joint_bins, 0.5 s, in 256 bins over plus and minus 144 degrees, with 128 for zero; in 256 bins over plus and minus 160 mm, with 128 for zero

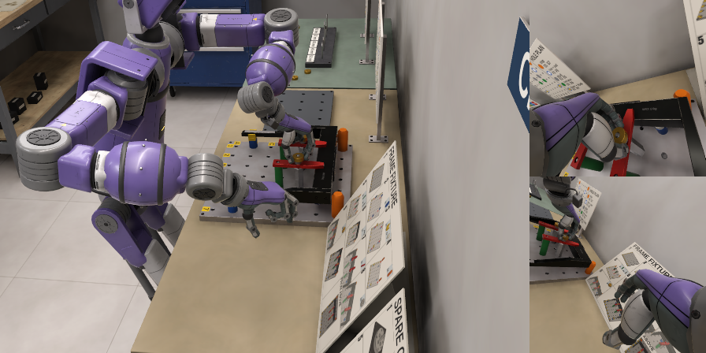R joints 86 102 -78 114 118 -39 -38, 392 -380 164, 14 10 -98, 80 57 17, 62, tips 15 8 124, 23 85 125, 6 85 126, -10 41 66. L joints 109 9 -104 111 62 -104 138, 413 -18 106, 0 0 -100, -82 -58 0, 26, tips 15 -26 124, 24 -67 125, 6 -67 125, -10 -40 66. Torso joints 494. Base. Camera 557 -1336 924, -15 82 -55, 99 14 -6

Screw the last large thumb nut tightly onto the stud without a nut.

128 128 128 128 128 128 128 163 128 128 128 128 128 128 128 128 128 128 128 128 132 138 123 138 117 148 103 20 130 109 122 126 136 126 128 136 124 128 128 126 129 128 128 128
